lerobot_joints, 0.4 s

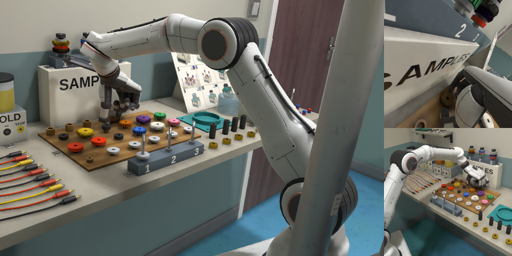R joints -22 38 69 -60 73 67, 782 164 6, 5 2 -100, 66 -75 2, 33, tips 22 29 160, 22 104 162, 9 62 106, -14 58 94, -30 56 85. Torso joints 394. Base. Camera -359 558 463, 80 -49 -36, -49 -87 10
{"j1.pos": -22.0, "j2.pos": 38.1, "j3.pos": 69.5, "j4.pos": -60.5, "j5.pos": 73.2, "j6.pos": 67.1, "grip.pos": 24, "thumb_x.pos": 21.8, "thumb_y.pos": 28.6, "thumb_z.pos": 160.2, "index_x.pos": 22.1, "index_y.pos": 104.1, "index_z.pos": 161.7, "middle_x.pos": 8.9, "middle_y.pos": 62.0, "middle_z.pos": 105.8, "ring_x.pos": -13.7, "ring_y.pos": 57.6, "ring_z.pos": 93.7, "little_x.pos": -30.0, "little_y.pos": 55.8, "little_z.pos": 84.7, "t1.pos": 394.1, "forward.pos": 0.0, "left.pos": 0.0, "turn_left.pos": 0.0}

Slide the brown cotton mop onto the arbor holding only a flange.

{"j1.pos": -22.0, "j2.pos": 38.2, "j3.pos": 70.0, "j4.pos": -60.6, "j5.pos": 72.6, "j6.pos": 67.8, "grip.pos": 18, "thumb_x.pos": 23.1, "thumb_y.pos": 34.3, "thumb_z.pos": 154.2, "index_x.pos": 24.2, "index_y.pos": 96.8, "index_z.pos": 156.5, "middle_x.pos": 8.9, "middle_y.pos": 61.3, "middle_z.pos": 105.3, "ring_x.pos": -13.7, "ring_y.pos": 57.6, "ring_z.pos": 93.2, "little_x.pos": -30.4, "little_y.pos": 55.9, "little_z.pos": 84.7, "t1.pos": 394.0, "forward.pos": 0.0, "left.pos": 0.0, "turn_left.pos": 0.0}
